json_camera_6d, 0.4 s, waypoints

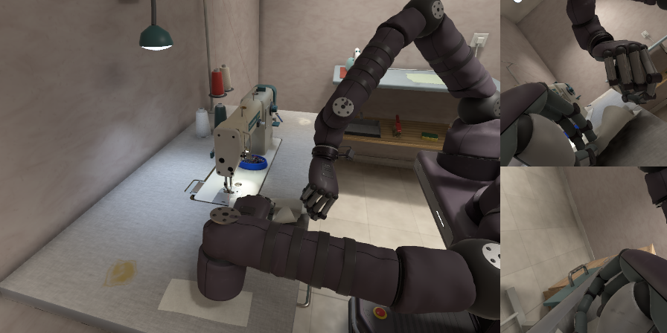R 149 126 737, -40 82 41, 15 50 -85, 0, tips 17 34 122, 18 47 123, 7 38 66, -9 37 57, -23 35 52. L 37 133 688, 20 31 93, -22 94 -26, 0, tips 17 -40 138, 23 -52 142, 5 -46 139, -12 -43 136, -28 -45 121. Camera 1261, 0 -86 -51
{"right": {"position": [0.149, 0.126, 0.737], "rotation": [0.905, 0.280, 0.321, 0.147, 0.502, -0.852], "gripper": 0.000, "thumb": [0.017, 0.034, 0.122], "index": [0.018, 0.047, 0.123], "middle": [0.007, 0.038, 0.066], "ring": [-0.009, 0.037, 0.057], "little": [-0.023, 0.035, 0.052]}, "left": {"position": [0.037, 0.133, 0.688], "rotation": [0.954, 0.151, -0.258, -0.220, 0.939, -0.264], "gripper": 0.000, "thumb": [0.017, -0.040, 0.138], "index": [0.023, -0.052, 0.142], "middle": [0.005, -0.046, 0.139], "ring": [-0.012, -0.043, 0.136], "little": [-0.028, -0.045, 0.121]}}

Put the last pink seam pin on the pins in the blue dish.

{"right": {"position": [0.165, 0.117, 0.737], "rotation": [0.904, 0.282, 0.322, 0.147, 0.501, -0.853], "gripper": 0.000, "thumb": [0.017, 0.039, 0.120], "index": [0.018, 0.041, 0.120], "middle": [0.007, 0.037, 0.066], "ring": [-0.009, 0.036, 0.057], "little": [-0.023, 0.035, 0.052]}, "left": {"position": [0.038, 0.133, 0.687], "rotation": [0.959, 0.145, -0.245, -0.210, 0.940, -0.267], "gripper": 0.000, "thumb": [0.019, -0.065, 0.127], "index": [0.018, -0.032, 0.132], "middle": [0.004, -0.041, 0.137], "ring": [-0.012, -0.043, 0.136], "little": [-0.028, -0.045, 0.121]}}
